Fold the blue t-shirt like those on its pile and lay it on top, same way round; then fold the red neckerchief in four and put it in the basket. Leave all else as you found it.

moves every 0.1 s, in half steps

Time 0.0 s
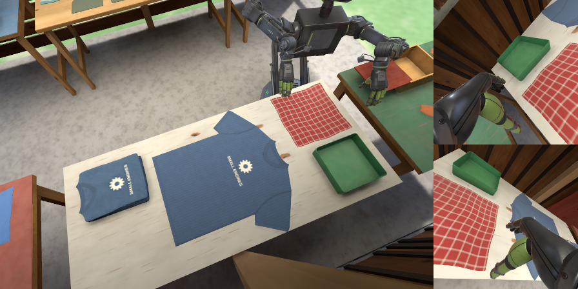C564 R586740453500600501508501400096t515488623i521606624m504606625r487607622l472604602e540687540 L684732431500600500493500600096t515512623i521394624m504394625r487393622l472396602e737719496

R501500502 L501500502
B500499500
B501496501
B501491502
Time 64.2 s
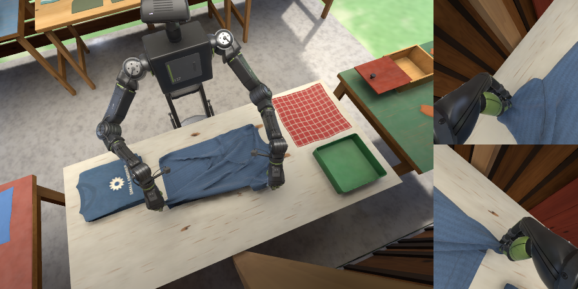C564 R426763299500600500536500407000t515538624i521552626m503551625r488547622l472549609e362719375 L554763321500600494502506600000t514462624i521448626m503449625r488453622l472451609e546719423

R506514476 L504516489497504500500
R508518472e525498487 L505520488497506500500
R509522474 L505524490497506500500
R508522478 L503524495496506501500
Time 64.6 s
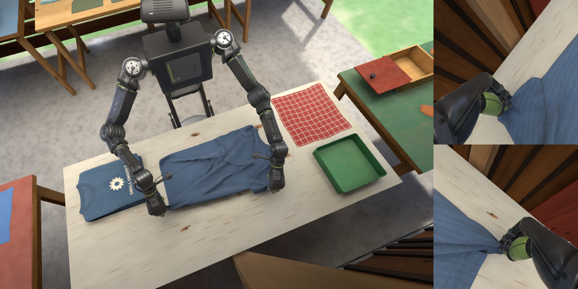C564 R427766293500600500536501407000t515538624i521552626m503551625r488547622l472549609e368720373 L555767318499600492506508599000t514461624i521448626m503449625r488453622l472451609e543718419

R506524482 L503524497497506500500
R506526485 L501524502497506500500
R507530486 L501524502499508498500
R507530489 L500526503499508498500
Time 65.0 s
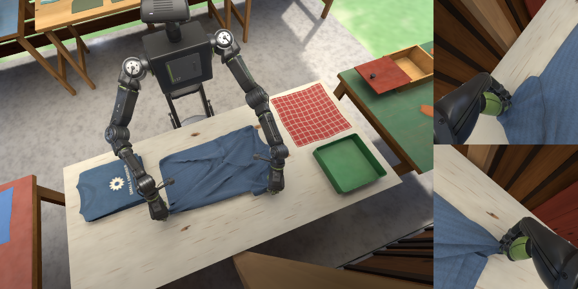C564 R429772289500600500536500407000t515538624i521552626m503551625r488547622l472549609e373721371 L555773317499600490511510599000t514461624i521448626m503449625r488453622l472451609e540717417

R505526493 L500520503500508500500
R503522497 L501518504500506500500
R500514500 L498508501
L500504503
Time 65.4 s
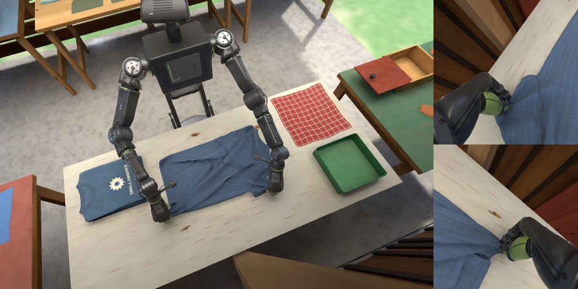C564 R430777287500600500536500407000t515538624i521552626m503551625r488547622l472549609e376722371 L555776317499599490516510598000t514461624i521448626m503449625r488453622l472451609e538716415

hold
hold
Li497524489
Rt504528486i499486493m501497497r499506501l499506501 Lt505472486i499515493m502504496r499494501l499495501
Rt501503497i500506499m501511500r499516501l498515502 Lt502497497i500495499m501489500r499486501l498486501
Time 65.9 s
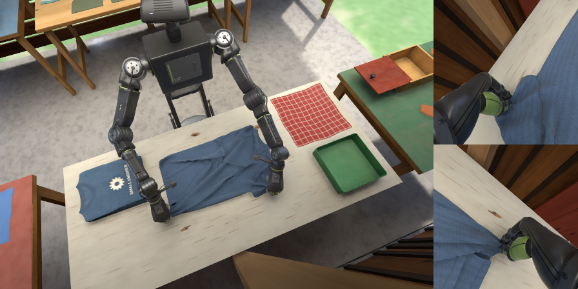C564 R430777287500600500536500407000t516539624i523553626m503552625r487549622l472552610e376722371 L555776317499599490515510598000t515460624i525450626m504447625r487450622l472448610e537716415

Rt500482500i499518500m501522501r499525500l499523501 Lt500517500i498481501m501482500r500478501l500474500
Rt499477501i499521500m501518500r500525501l501521499 Lt500523501i496477500m500479500r500478500l500480500
Rt499477501i498520499m500516500r501514499 Lt499524501i498479499m500484500r501486499l501489499
Rt499490500i500509499m500507499r501506499l502508499 Lt500511500i499490499m500492500r501492499l501494499
